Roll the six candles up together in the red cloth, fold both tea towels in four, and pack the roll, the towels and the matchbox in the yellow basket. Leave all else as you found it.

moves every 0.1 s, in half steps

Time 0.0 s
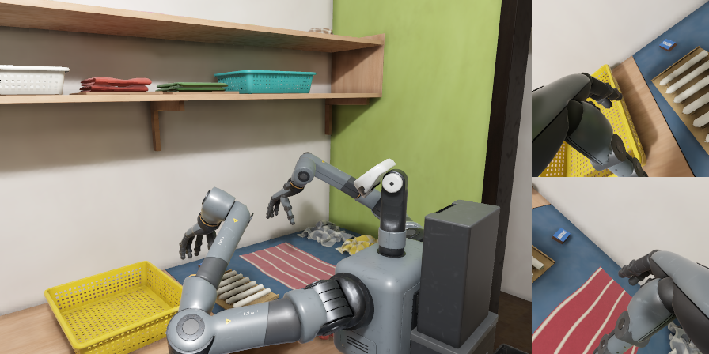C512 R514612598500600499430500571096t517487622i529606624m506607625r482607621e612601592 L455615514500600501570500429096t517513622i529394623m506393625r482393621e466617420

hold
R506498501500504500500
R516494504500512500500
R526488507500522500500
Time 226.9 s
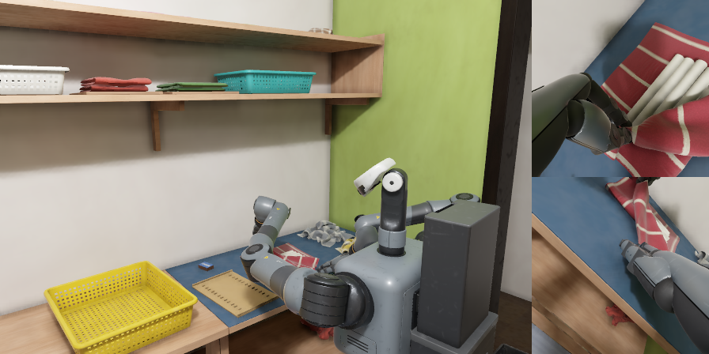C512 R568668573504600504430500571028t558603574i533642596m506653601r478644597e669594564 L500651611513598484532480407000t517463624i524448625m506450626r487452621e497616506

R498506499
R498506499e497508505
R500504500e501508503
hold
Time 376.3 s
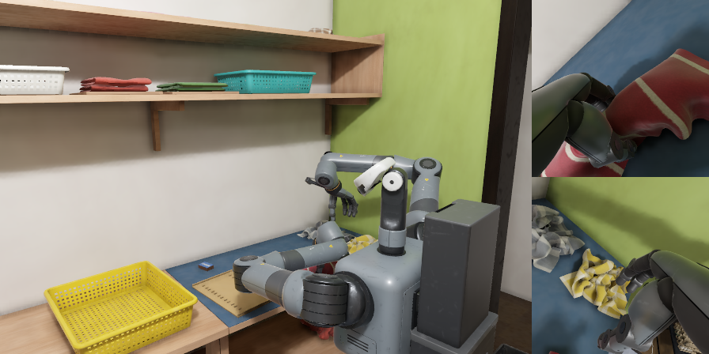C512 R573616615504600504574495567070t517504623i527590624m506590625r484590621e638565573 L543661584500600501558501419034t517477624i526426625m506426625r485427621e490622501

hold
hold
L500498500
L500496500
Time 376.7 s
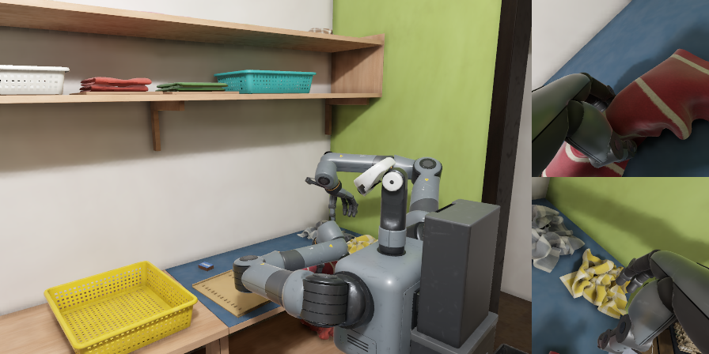C512 R573616615504600504574495567070t517504623i527590624m506590625r484590621e638565573 L543661584500600501558501419034t517477624i526426625m506427625r485427621e490622501

L500492500
L500490500t501487497
L500488500i499509498
L499488502
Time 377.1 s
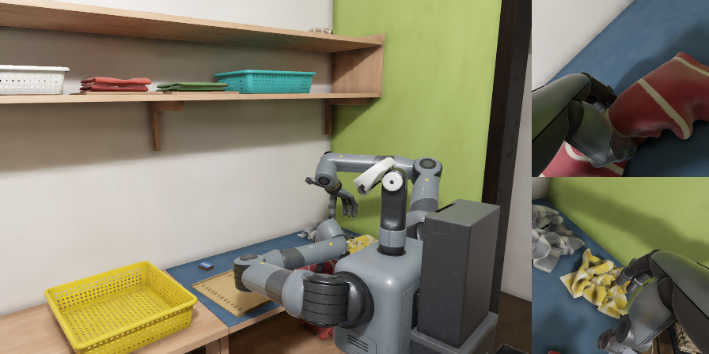C512 R573616615504600504574495567070t517504623i527590624m506590625r484590621e638565573 L543659585500600501558501418034t517477623i526427625m506427625r485427621e491621501

L499488502
L500488500
L498488499
L497490501
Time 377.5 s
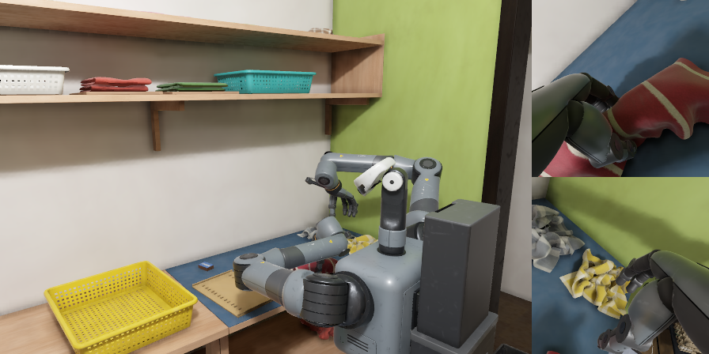C512 R573616615504600504574495567070t517504623i527590624m506590625r484590621e638565573 L543658585500600501558501418033t517477623i526427625m506428625r485427621e491621501

hold
L500496500
hold
hold
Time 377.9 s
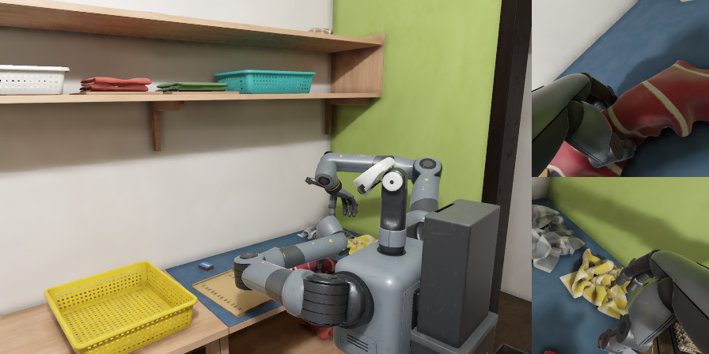C512 R573616615504600504574495567070t517504623i527590624m506590625r484590621e638565573 L543657585500600501558501418032t517476623i526429624m506428625r485427621e491620501

Lt501490498i500506499m500505499r500501500
Lt500495499i500503500m500504499
hold
Lt501494499
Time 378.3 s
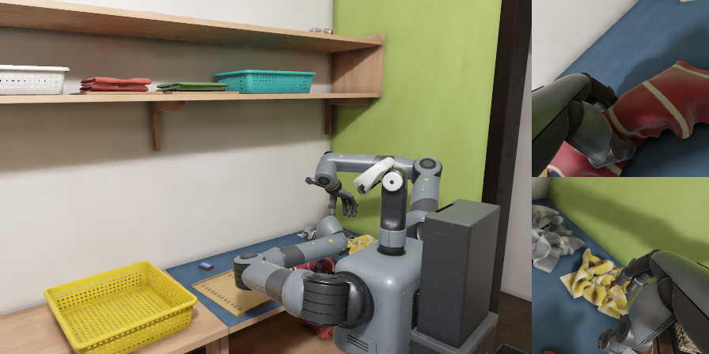C512 R573616615504600504574495567070t517504623i527590624m506590625r484590621e638565573 L543657585500600501558501418030t517476623i526429625m506429625r485428621e491620501

Lt501492499i500505499m500504499
Lt501493499i500504499m500503500r500501500
Lt500492499i500505499m500503500
Lt500492498i500505499m500503499
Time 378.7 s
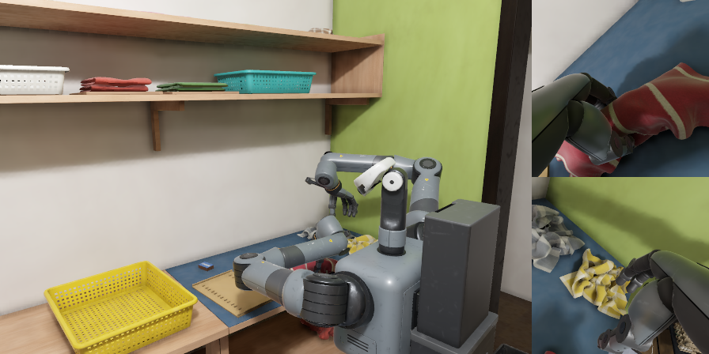C512 R573616615504600504574495567070t517504623i527590624m506590625r484590621e638565573 L543657585500600501558501418022t517471623i525432624m506433624r485428621e491620501

Lt501491498i500506499m500503499r500501500
Lt501491498i500506499m500503499
Lr500502500
Lm500503500
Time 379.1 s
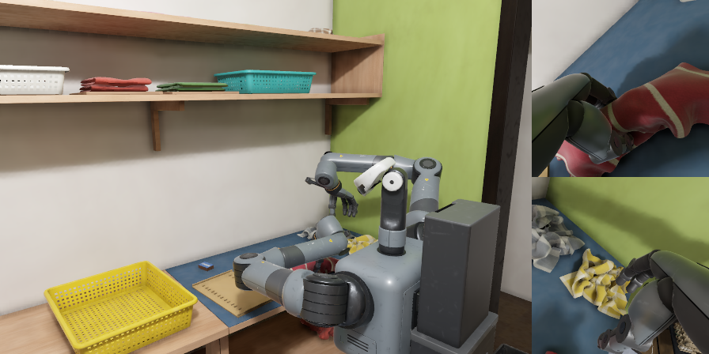C512 R573616615504600504574495567070t517504623i527590624m506590625r484590621e638565573 L543657585500600501558501419018t517469623i525433624m506434624r485429621e491620501

Li500506499
Lt501491498m500504500r500502500
Li499507499m500504499
hold
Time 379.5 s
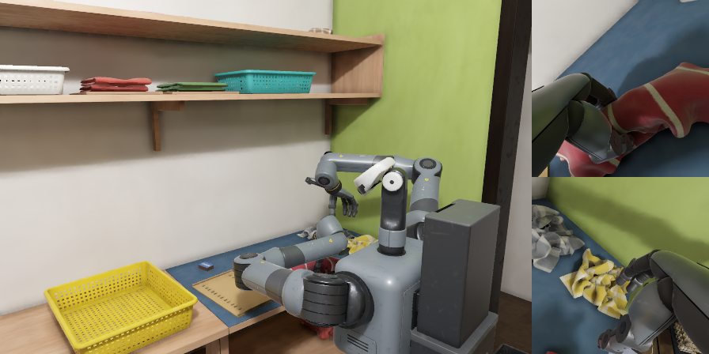C512 R573616615504600504574495567070t517504623i527590624m506590625r484590621e638565573 L543657585500600501558501419018t517469623i525434624m506435624r485431621e491620501

Lt501490497m500504499r500502500
Lt501489497i499507498m500504499
hold
Lm500504499r500502499
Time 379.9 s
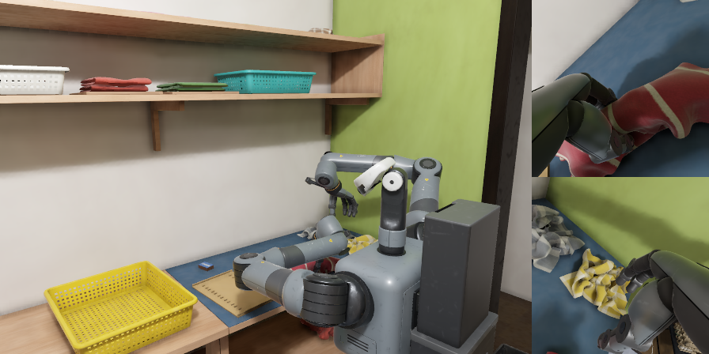C512 R573616615504600504574495567070t517504623i527590624m506590625r484590621e638565573 L542657585500600501558501419018t517469623i525435624m506436624r485431621e491620501

hold
hold
Lr500501500
hold
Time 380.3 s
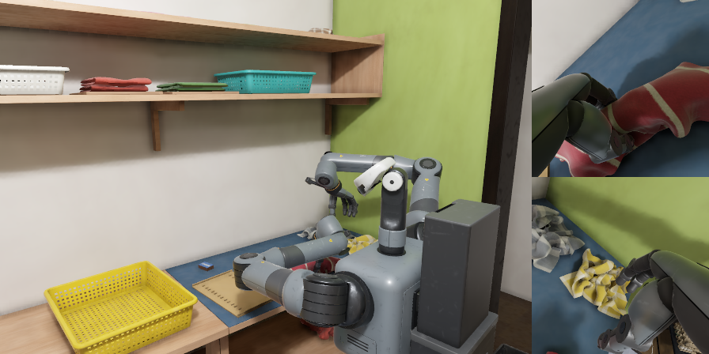C512 R573616615504600504574495567070t517504623i527590624m506590625r484590621e638565573 L543657585500600501558501419017t517469623i525435624m506436624r486432621e491620501

hold
hold
hold
hold
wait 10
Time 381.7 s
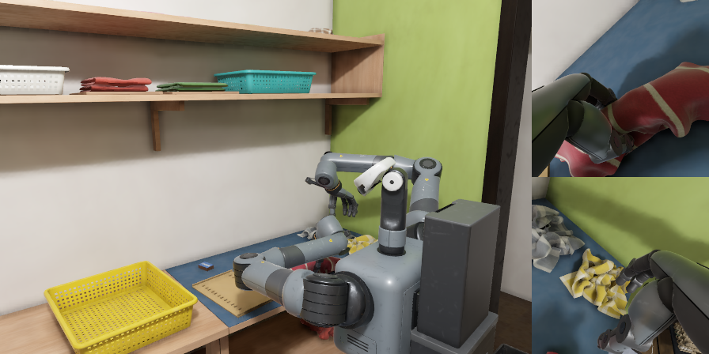C512 R573616615504600504574495567070t517504623i527590624m506590625r484590621e638565573 L543657585500600501558501419017t517469623i525435624m506436624r486432621e491620501

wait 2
L500498500
L500496500
L499492502
L499490502
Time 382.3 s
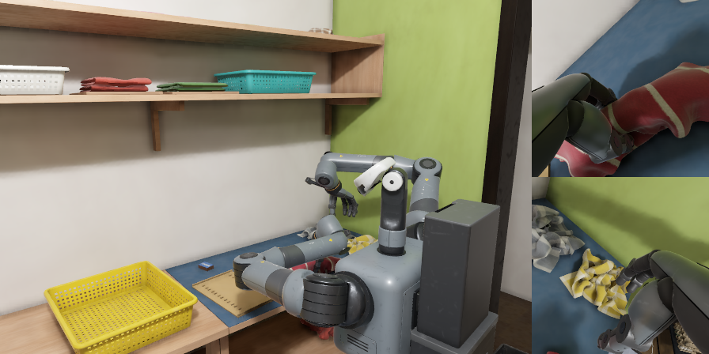C512 R573616615504600504574495567070t517504623i527590624m506590625r484590621e638565573 L542656585500600501558501419017t517469623i525435624m506436624r486432621e491620501

L499490502
L499490502t501489497m500503499
L497488501
L497488501r500501500
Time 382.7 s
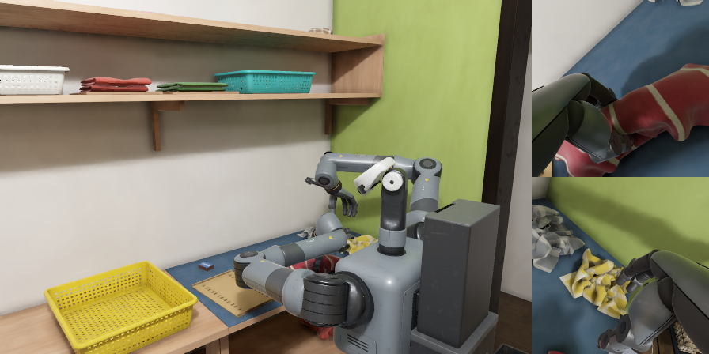C512 R573616615504600504574495567070t517504623i527590624m506590625r484590621e638565573 L542654585500600501558501419015t517468623i525436624m506437624r486433621e491619502

L499490502i499506499
L499490502
L500490500r500501500
L500492500i499507498m500504499
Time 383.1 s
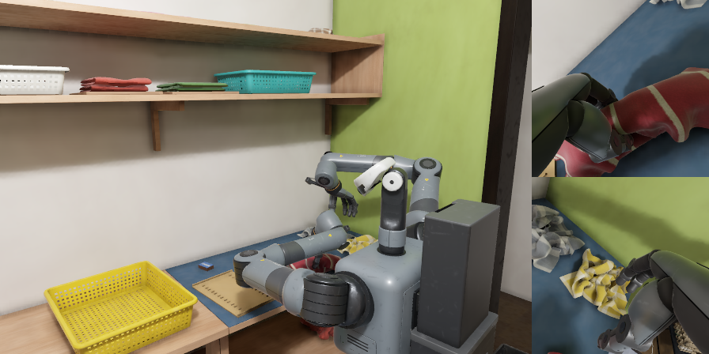C512 R573616615504600504574495567070t517504623i527590624m506590625r484590621e638565573 L542652586500600501558501418015t517468623i525436625m506437624r486433621e491618502

hold
Lr500501500
hold
hold
Lr500501500
hold
hold
Lr500501500
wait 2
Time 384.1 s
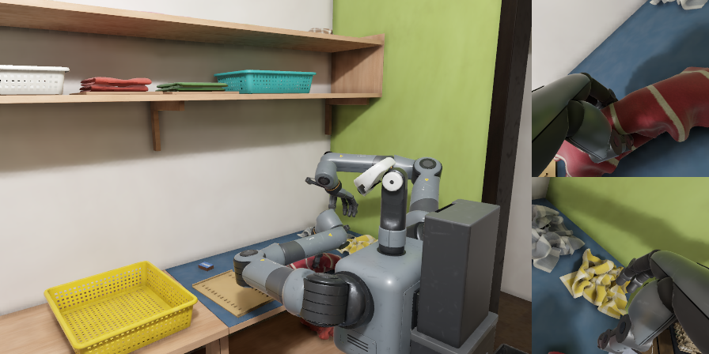C512 R573616615504600504574495567070t517504623i527590624m506590625r484590621e638565573 L542652586500600501558501418015t517468623i525436624m506437624r486435621e491618502

Lt501489497r500502500
hold
hold
Lr500502499
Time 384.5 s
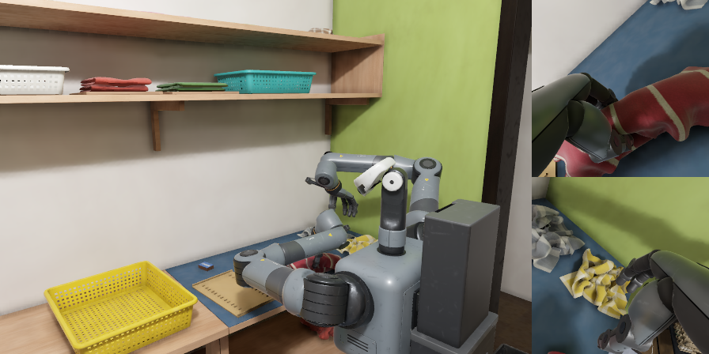C512 R573616615504600504574495567070t517504623i527590624m506590625r484590621e638565573 L542652586500600501558501418015t517468623i525436624m506437624r486436621e491618502

hold
hold
hold
L498496499
L496494500
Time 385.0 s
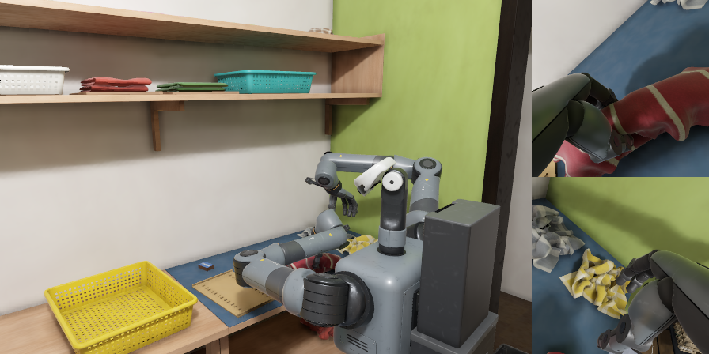C512 R573616615504600504574495567070t517504623i527590624m506590625r484590621e638565573 L542652586500600501558501418015t517468623i525436624m506437624r486436620e491618502

L495494502501500498500
L493492501502498496500
L490490501504498497500
L488488500505500496500
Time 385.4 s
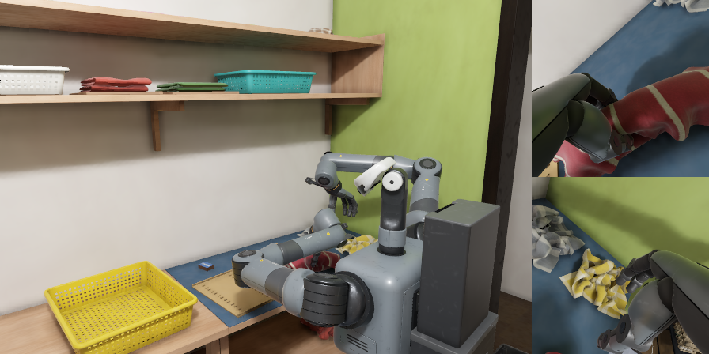C512 R573616615504600504574495567070t517504623i527590624m506590625r484590621e638565573 L540651586501600502559501419015t517468623i525436624m506437624r486436620e490618501

L487488502503500495500
L487488502502498496500
L487486502502498496500
L488486500502500496500
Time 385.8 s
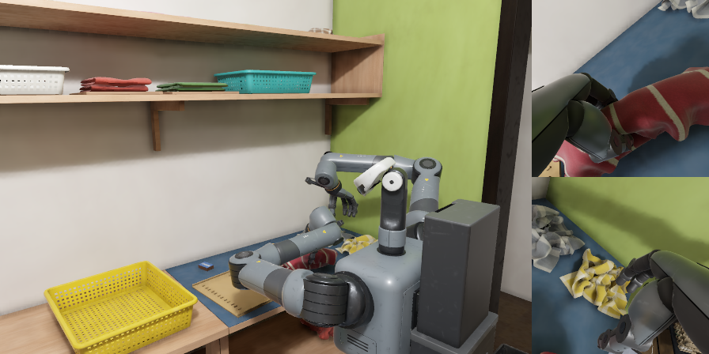C512 R573616615504600504574495567070t517504623i527590624m506590625r484590621e638565573 L537648587504600504559501419015t517468623i525436624m506437624r486436620e488618499

L490488501504500497500
L490490501504500497500
L493492501502500496500
hold
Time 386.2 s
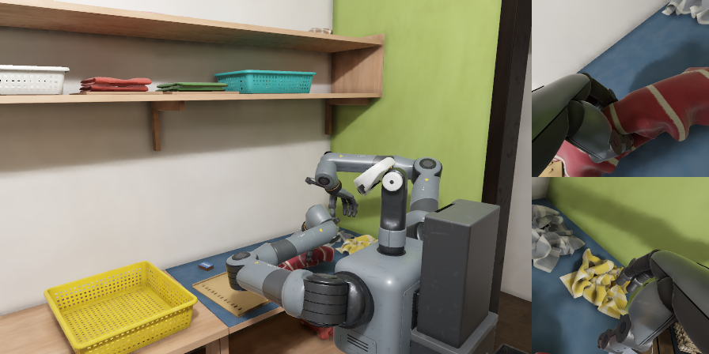C512 R573616615504600504574495567070t517504623i527590624m506590625r484590621e638565573 L535646587507600506559501419015t517468623i525436624m506437624r486436620e486619498

hold
hold
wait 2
L493498496
L483498493
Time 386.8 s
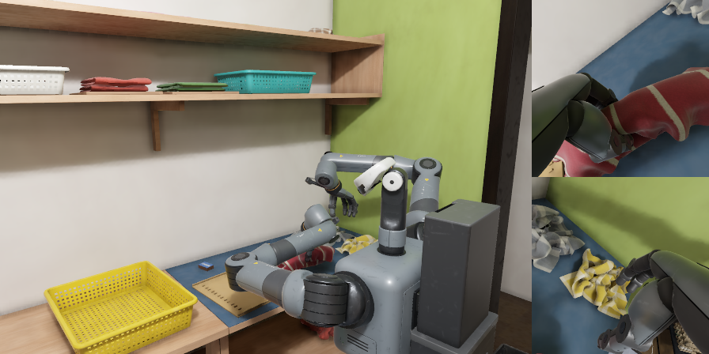C512 R573616615504600504574495567070t517504623i527590624m506590625r484590621e638565573 L534646587507600506559501419015t517468623i525436624m506437624r486436620e486619497

L471496491500498500500e482496483
L463496489e478494479
L464496487500498500500
L464498487
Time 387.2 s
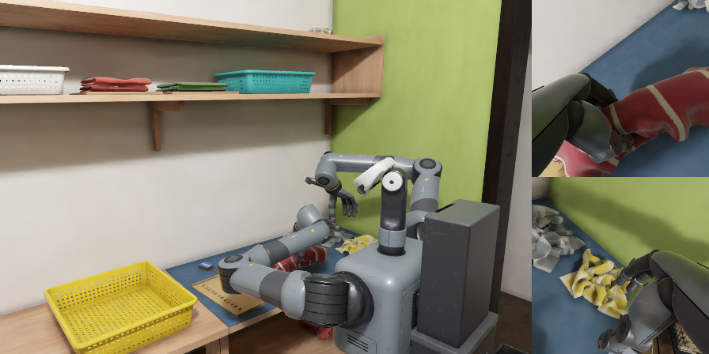C512 R573616615504600504574495567070t517504623i527590624m506590625r484590621e638565573 L527646585507600506560501420015t517468623i525436624m506437624r486436620e482618493

L462498486
L462496486500498500500
L461496488
L463496489
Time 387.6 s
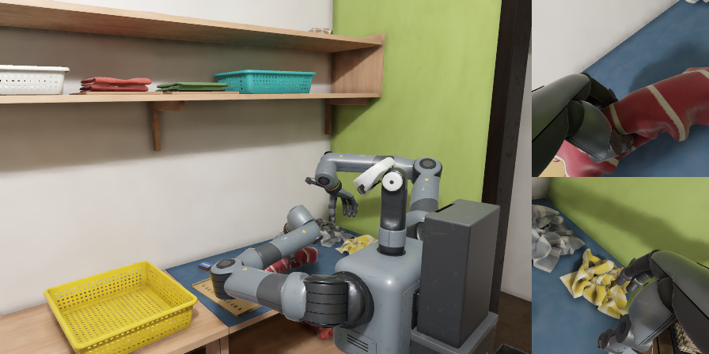C512 R573616615504600504574495567070t517504623i527590624m506590625r484590621e638565573 L518645582507600506561501421015t517468623i525436624m506437624r486436620e477619488

L464496487
L462496486500498500500
L461496488
L464498487500498500500
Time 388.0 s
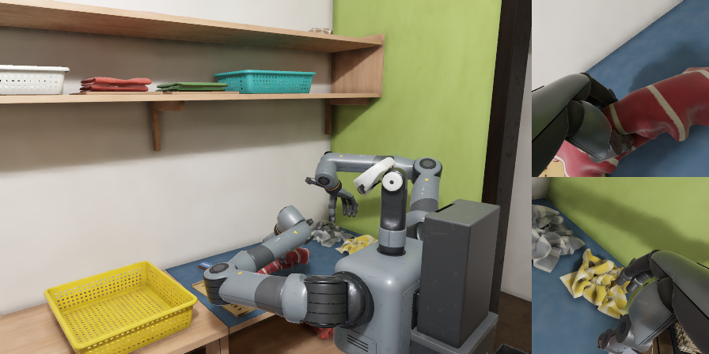C512 R573616615504600504574495567070t517504623i527590624m506590625r484590621e638565573 L510645579506600506562501421015t517468623i525436624m506437624r486436620e473620482

L464498487
L461496488e486494476
L461496488500498500500e485494473
L464496487e487496474
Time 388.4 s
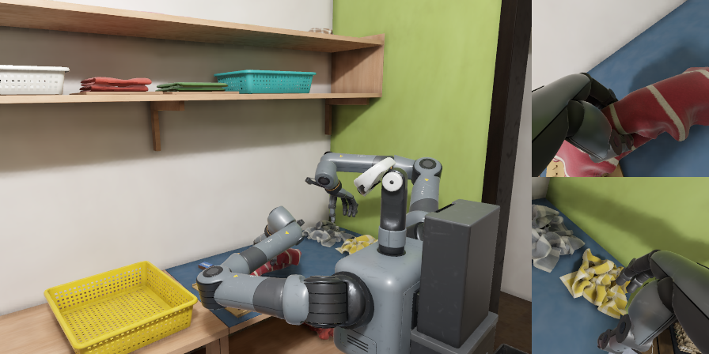C512 R573616615504600504574495567070t517504623i527590624m506590625r484590621e638565573 L501645576506600506563501422015t517468623i525436624m506437624r486436620e470619477

L464498487
L462498486500498500500
L462498486
L461496488
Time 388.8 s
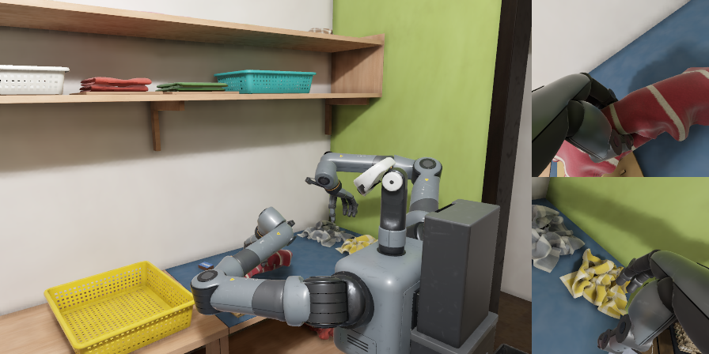C512 R573616615504600504574495567070t517504623i527590624m506590625r484590621e638565573 L493645574506600506563501423015t517468623i525436624m506437624r486436620e468620471

L463498489
L464500487500498500500
L462500486
L464498487
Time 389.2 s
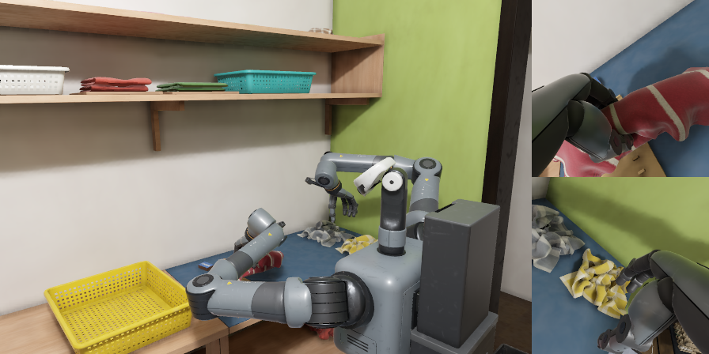C512 R573616615504600504574495567070t517504623i527590624m506590625r484590621e638565573 L485645571506600506564501423015t517468623i525436624m506437624r486436620e466620466

L461498488
L461500488500498500500
L462500486
L464500487
